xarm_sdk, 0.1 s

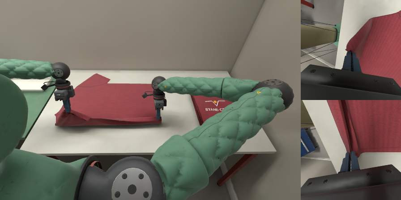R 577 -343 871, -40 0 -92, 92 1 -40, 5. L 545 150 974, -40 0 -92, 92 1 -40, 4. Base. Camera -12 -269 1625, 70 -3 -72, -2 -100 2
right.set_servo_cartesian([577.2, -342.8, 870.9, -156.6, 0.0, 90.3])
right.set_gripper_position(35)
left.set_servo_cartesian([544.7, 149.6, 974.1, -156.5, 0.1, 90.4])
left.set_gripper_position(28)
base.move(0.0, 0.0, 0.0)

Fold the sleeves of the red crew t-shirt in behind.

right.set_servo_cartesian([581.0, -343.0, 871.9, -155.8, 0.1, 90.8])
right.set_gripper_position(0)
left.set_servo_cartesian([554.4, 149.3, 976.5, -156.0, -0.2, 90.4])
left.set_gripper_position(0)
base.move(0.1, -0.2, 0.0)
